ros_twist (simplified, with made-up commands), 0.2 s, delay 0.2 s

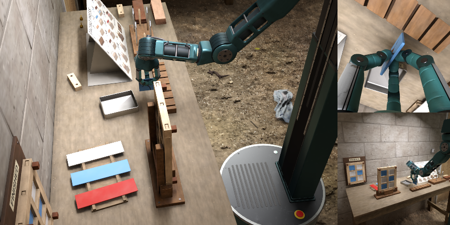R 582 -91 894, 0 -9 -100, -8 99 -9, 4, tips 0 -13 153, 8 4 152, -7 4 152. Base. Camera 608 1160 1926, -6 -72 -70, -99 10 -2

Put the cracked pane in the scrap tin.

twist: {linear: {x: -0.009, y: 0.000, z: 0.004}, angular: {x: 0.00, y: -0.01, z: 0.00}}
gripper: {position: 0.000}
thumb: {thumb_x: 0.000, thumb_y: 0.000, thumb_z: 0.000}
index: {index_x: 0.000, index_y: 0.000, index_z: 0.000}
middle: {middle_x: -0.005, middle_y: 0.000, middle_z: 0.003}
cmd_vel: {linear: {x: -0.009, y: 0.000}, angular: {z: -0.02}}
